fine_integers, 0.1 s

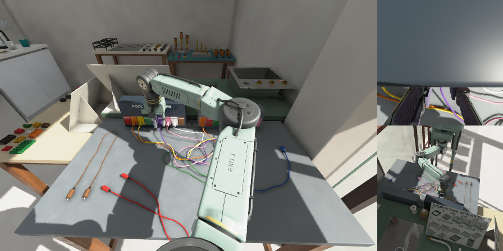R 816 163 63, 18 -1 -98, 0 -100 1, 27. Base. Camera 242 2 516, 77 2 -63, 2 -100 0
81554,16279,6323,31211,21,2829,2668,0,0,0

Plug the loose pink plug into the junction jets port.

79323,14234,8552,31091,-1491,2743,2671,11,3,0
